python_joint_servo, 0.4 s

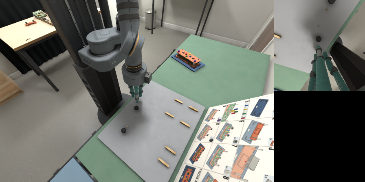R joints -57 103 26 126 -8 33 -37, 354 -82 55, 0 0 -100, -31 -95 0, 28. Torso joints 720. Base. Camera 605 -362 572, -41 47 -78, 79 61 -5
arm.servo_j([-1.001, 1.800, 0.457, 2.192, -0.140, 0.573, -0.639])
arm.gripper.move(0.028)
torso.move(0.720)
base.move(0.000, 0.000, 0.000)

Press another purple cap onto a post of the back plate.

arm.servo_j([-1.005, 1.803, 0.479, 2.195, -0.137, 0.538, -0.623])
